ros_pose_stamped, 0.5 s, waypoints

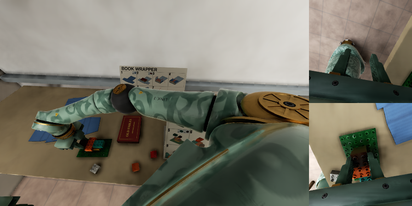R 513 94 73, 0 0 -100, 76 -65 0, 30. L 376 322 84, -1 0 -100, 75 -66 -1, 42. Base. Head -41 49. Camera 132 -51 594, 50 -44 -75, -66 -75 0
right_pose: {position: {x: 0.5130, y: 0.0941, z: 0.0733}, orientation: {x: 0.908, y: 0.418, z: 0.000, w: 0.001}}
right_gripper: {position: 0.0303}
left_pose: {position: {x: 0.3760, y: 0.3217, z: 0.0842}, orientation: {x: -0.910, y: -0.414, z: 0.002, w: 0.003}}
left_gripper: {position: 0.0423}
base: {forward: 0.0000, left: 0.0000, turn_left: 0.000}
head: {pan: -0.720, tilt: 0.849}

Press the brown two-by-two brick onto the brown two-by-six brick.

right_pose: {position: {x: 0.5100, y: 0.0910, z: 0.0668}, orientation: {x: 0.910, y: 0.414, z: 0.000, w: 0.001}}
right_gripper: {position: 0.0000}
left_pose: {position: {x: 0.3759, y: 0.3214, z: 0.0843}, orientation: {x: -0.910, y: -0.414, z: 0.002, w: 0.003}}
base: {forward: -0.0001, left: 0.0000, turn_left: 0.000}
